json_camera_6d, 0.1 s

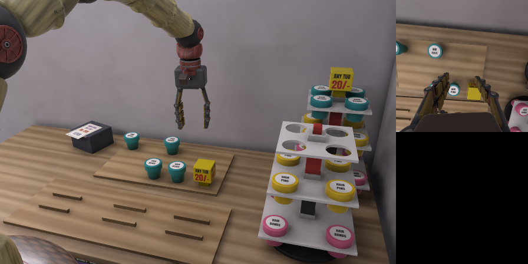R -14 -33 1092, 5 90 43, 98 4 -19, 68. Base. Camera 618, -4 -90 -43
{"arm": {"position": [-0.014, -0.033, 1.092], "rotation": [0.185, -0.426, 0.886, 0.982, 0.038, -0.187], "gripper": 0.068}, "base": [0.000, 0.000, 0.000]}

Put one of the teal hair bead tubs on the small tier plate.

{"arm": {"position": [-0.046, -0.024, 1.139], "rotation": [0.176, -0.436, 0.883, 0.983, 0.035, -0.179], "gripper": 0.068}, "base": [0.000, 0.000, 0.000]}
